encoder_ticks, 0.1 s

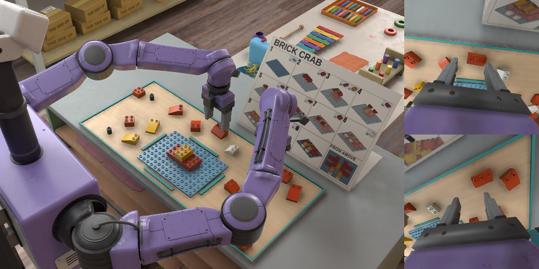R joints 89 35 100 71 -50 -123 -93, 608 -216 64, -1 1 -100, -14 -99 -1, 54. L joints 109 -3 57 46 97 98 11, 619 13 57, 0 1 -100, 3 -100 -1, 62. Torso joints 605. Base. Camera -111 -772 1004, 47 55 -68, 76 -65 0
3064,2442,3189,2855,1475,645,987,54,3287,2020,2701,2570,3150,3164,2178,62,605,0,0,2048

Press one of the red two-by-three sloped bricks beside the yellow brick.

3038,2419,3231,2749,1425,635,743,54,3275,1991,2701,2531,3151,3171,2171,62,605,0,0,2048
